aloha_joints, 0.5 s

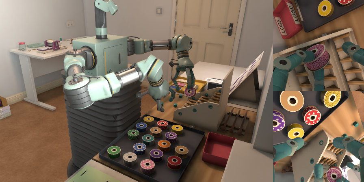R joints 86 44 -75 108 132 -88 -20, 470 -97 160, -2 53 -85, -31 80 51, 56, tips 0 -36 146, 31 18 147, -31 18 146. L joints 92 42 -79 119 105 -87 111, 512 91 188, 39 -38 -84, -92 -19 -34, 46, tips 0 53 147, 15 -8 147, -21 -10 150. Torso joints 231. Base. Camera 862 -910 594, -51 77 -39, 83 55 1
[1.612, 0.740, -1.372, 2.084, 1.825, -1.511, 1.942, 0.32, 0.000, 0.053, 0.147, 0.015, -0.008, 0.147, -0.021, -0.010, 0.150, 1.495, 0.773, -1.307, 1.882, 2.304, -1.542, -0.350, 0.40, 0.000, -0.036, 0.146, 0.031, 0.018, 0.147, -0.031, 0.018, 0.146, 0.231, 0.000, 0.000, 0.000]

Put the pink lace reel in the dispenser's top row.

[1.810, 0.651, -1.569, 1.654, 2.014, -1.923, 1.626, 0.22, 0.000, 0.053, 0.147, 0.008, -0.007, 0.145, -0.015, -0.010, 0.148, 1.551, 0.791, -1.481, 1.926, 2.222, -1.751, -0.260, 0.40, 0.000, -0.036, 0.146, 0.031, 0.018, 0.147, -0.031, 0.018, 0.146, 0.231, 0.000, 0.000, 0.000]
